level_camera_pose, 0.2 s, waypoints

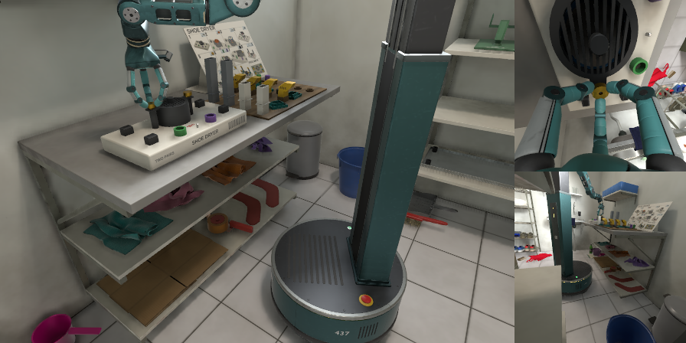R -311 271 871, 7 98 -20, 38 -21 -90, 22, tips 0 -19 152, 17 10 151, -16 9 152. Base. Camera 1199, -1 50 86, 100 2 0
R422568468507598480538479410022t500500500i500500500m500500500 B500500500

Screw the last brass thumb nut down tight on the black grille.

R422568468498598479488479403007t500514494i484491491m517490490
